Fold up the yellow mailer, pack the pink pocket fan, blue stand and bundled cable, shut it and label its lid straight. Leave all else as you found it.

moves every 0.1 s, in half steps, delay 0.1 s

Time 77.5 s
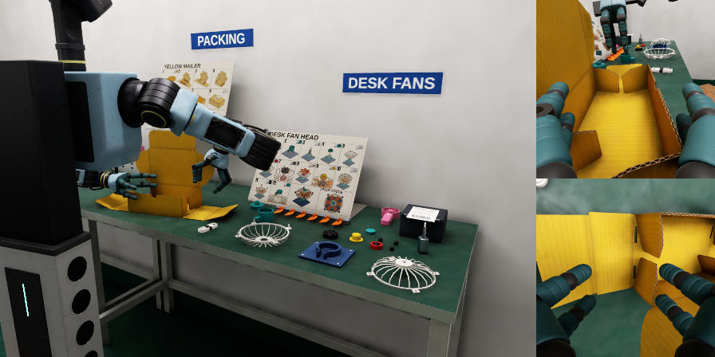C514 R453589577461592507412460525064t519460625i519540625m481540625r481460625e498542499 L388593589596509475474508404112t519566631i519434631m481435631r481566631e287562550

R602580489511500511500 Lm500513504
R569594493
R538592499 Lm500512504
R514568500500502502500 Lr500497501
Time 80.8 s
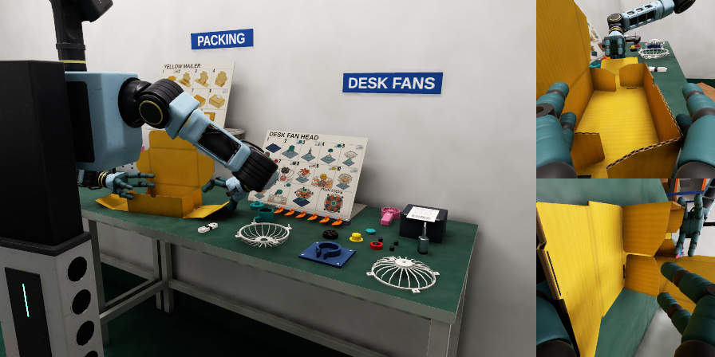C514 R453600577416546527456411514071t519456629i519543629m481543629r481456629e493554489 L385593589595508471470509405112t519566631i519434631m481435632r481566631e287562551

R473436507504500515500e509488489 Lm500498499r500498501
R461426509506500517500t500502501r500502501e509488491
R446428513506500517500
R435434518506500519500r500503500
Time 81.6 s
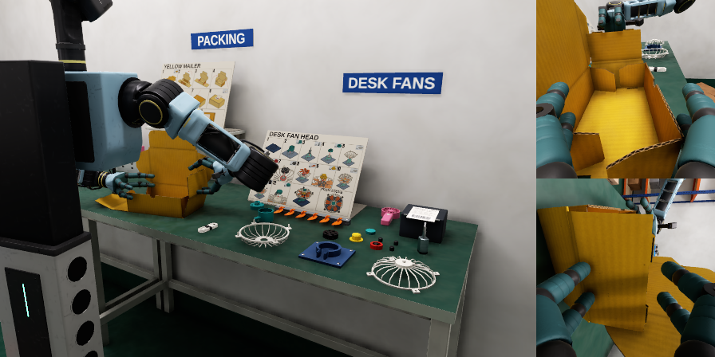C514 R437582580409531529471405510070t519457630i519543629m481543629r481457630e492555489 L385593589595508470470509405112t519566631i519434631m481435631r481566631e287561551

R472510511t500505500i500493500m500493500r500507500
R489524507t500507500i500488499m500489499r500512499
R499538504500500500500t500507500i500488499m500489499r500512499 Lm500497499
R502548502498500498500t500504498i500490497m500490497r500510497
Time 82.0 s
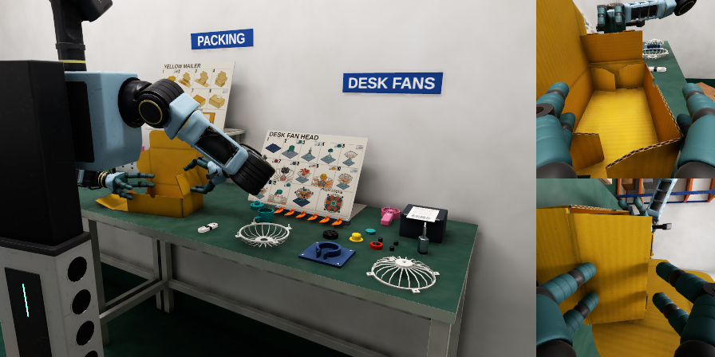C514 R435584580409528529473404509051t519467629i519534628m481534628r481466628e491557490 L385593589595508470470509405112t519566631i519434631m481434631r481567631e287561551

R498552504497500494500t500502498i500493497m500492497r500507497
R491550507495500491500i500495498m500494498r500504499
R487548508496500487500t500497499i500495497m500495497r500503498
R483544510494500483500i500495497m500495497r500499499 Lr500496501
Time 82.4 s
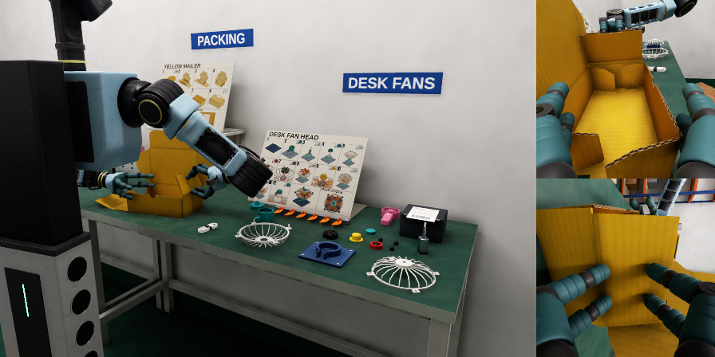C514 R434589580410532529470405510029t519481623i519527625m481526625r481481623e489558491 L385593589595508470470509405112t519566631i519434631m481433631r481566631e287561551

R481536510493500479500t500490501i500495497m500495497r500496500
R481522510489500474500t500504491i500490485m500490485r500497491e514482514
R479516509486500466500t500509487i500490486m500490486 Lm500499500
R479514509485500460500t500509488i500491487m500492487r500495495
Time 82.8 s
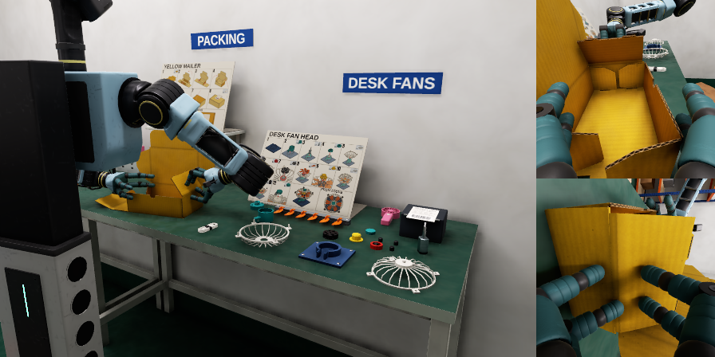C514 R432594581414544527458410513025t519477617i519518614m481517614r481488611e491556493 L385593589595508470469509405112t519566631i519434631m481433631r481566631e287562551

R483510510484500454500t500504492i500498494m500499494r500495497
R485512508482500451500t500499497i500503499m500503499r500494500
R487516508482500449500t500496500i500506502m500507502r500493502
R487520508482500449500t500497499i500507502m500507502r500494501
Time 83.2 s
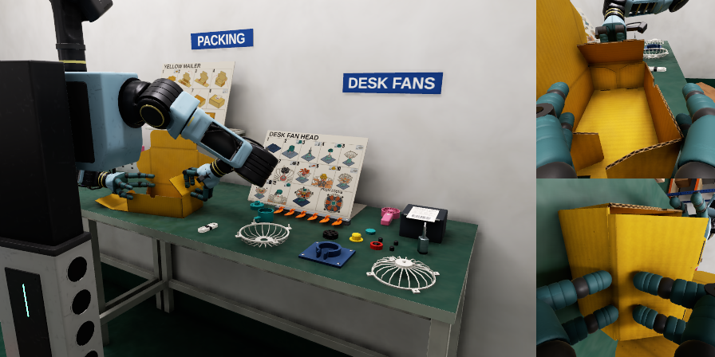C514 R430595581428566523437425520019t519479610i519515607m481515607r481484608e493551498 L385593589595508470470509405112t519566631i519434631m481433631r481566631e287562551

R491522509484500454500t500494501i500512504m500512504r500489504
R493522507487500462500t500495501i500512504m500512504r500487505 Lm500500499
R493522507488500468500i500513505m500512505r500485507
R495526507488500470500t500499500m500508503r500484507
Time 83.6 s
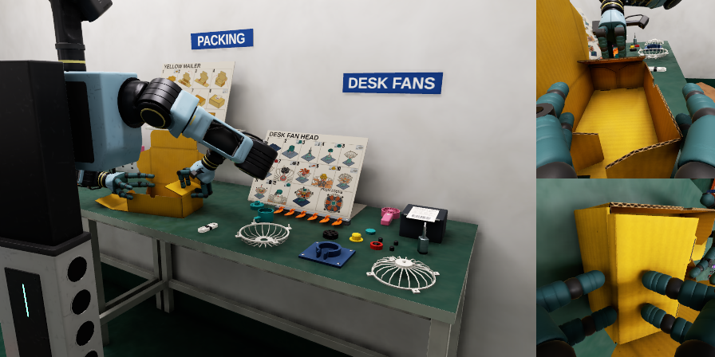C514 R430596582444581518423442524035t519474611i519525610m481526610r481483605e493549504 L385593589595508470470509405112t519566631i519434631m481434631r481565631e287562551

R495532505487500464500i500507503m500505502r500482508 Lr500498501
R497540506483500458500i500502501m500502501r500487507
R497548506482500453500t500502499i500497498m500496498r500493505 Lm500500501
R499556504480500451500t500505498i500492496m500491496r500500503
